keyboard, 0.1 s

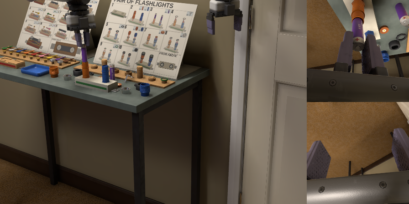R 249 402 1775, 3 100 1, 94 -3 35, 94. L -262 452 1790, 7 99 -13, 91 -1 40, 17. Base. Camera 609, 0 36 93, 100 1 0

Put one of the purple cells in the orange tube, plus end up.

L> d1 f1 s1 i1 x17
